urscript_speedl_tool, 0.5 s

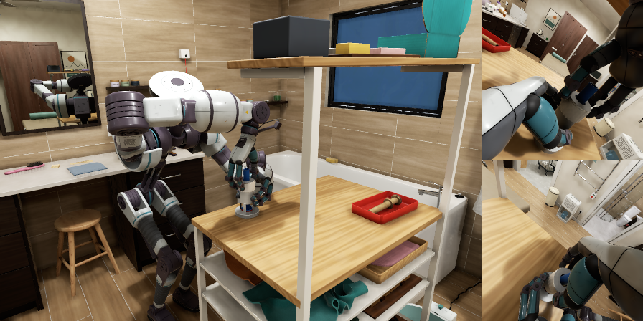R 13 388 1071, 13 98 13, -68 18 -71, 59, tips 19 16 153, 32 95 155, 5 97 155. L 16 453 1078, -57 40 -71, -78 0 63, 52, tips 20 -21 152, 30 -92 155, 7 -94 155. Camera 519, -1 28 96, 100 2 0

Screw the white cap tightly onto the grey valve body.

speedl(in_tool([-0.032, -0.059, -0.144, -0.15, 0.24, -0.48]), a=5) # right
rq_move(52) # right
set_thumb([0.006, -0.030, 0.000]) # right
set_index([-0.004, 0.037, 0.000]) # right
set_middle([0.000, 0.034, 0.000]) # right
speedl(in_tool([0.019, 0.000, -0.144, 0.00, -0.11, 0.00]), a=5) # left
rq_move(62) # left
set_thumb([0.002, 0.036, 0.002]) # left
set_index([0.000, -0.037, 0.000]) # left
set_middle([-0.001, -0.034, -0.001]) # left
